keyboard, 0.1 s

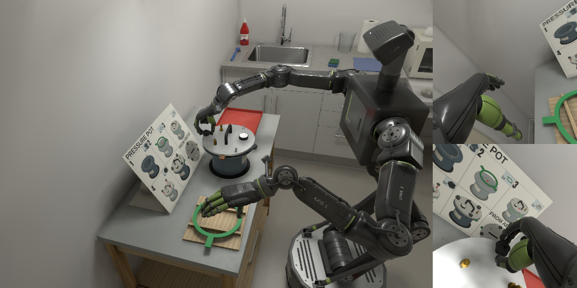R -83 731 1105, 0 100 0, -97 0 26, 32, tips 14 22 124, 24 69 125, 6 70 126, -10 40 66, -21 39 60. L -17 688 600, -44 90 -5, 89 44 10, 96, tips 15 12 123, 21 -106 124, 4 -106 125, -13 -107 122, -28 -104 102. Base. Camera 910, -3 59 81, 100 5 0

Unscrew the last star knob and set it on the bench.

R> r1 q5 x17 thumb 0 7 -2 index 0 -3 -1 middle 0 -3 -1 ring 1 0 -2 little 0 0 -1
